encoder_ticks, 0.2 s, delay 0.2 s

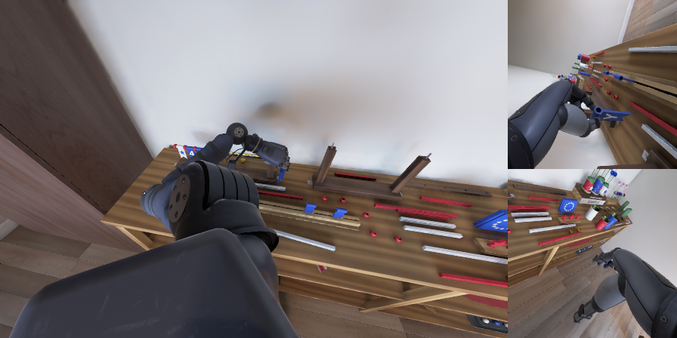R joints 72 48 -49 121 -121 102 -124, 511 -200 1177, 0 0 -100, 100 0 0, 96, tips 15 -12 123, 21 106 124, 4 106 125, -13 107 122, -28 104 102. L joints -40 36 57 119 100 -69 -88, 340 468 1021, 57 10 -81, -48 85 -23, 5, tips 15 -32 124, 16 -60 125, 7 -44 66, -10 -41 59, -22 -41 53. Torso joints 775. Base. Head 70 46. Camera 78 76 1487, 24 65 -72, 94 -34 0
2869,2595,1494,3425,668,3214,642,96,15,-12,123,21,106,124,4,106,125,-13,107,122,-28,104,102,1598,2457,2699,3405,3187,1264,1048,5,15,-32,124,16,-60,125,7,-44,66,-10,-41,59,-22,-41,53,775,0,0,2048,2845,2570

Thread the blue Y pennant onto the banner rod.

2868,2595,1493,3425,666,3213,642,96,15,-12,123,21,106,124,4,106,125,-13,107,122,-28,104,102,1500,2332,2876,3449,3084,1255,1166,0,16,-39,122,16,-54,124,7,-44,66,-11,-42,58,-21,-40,53,776,0,0,2048,2843,2570
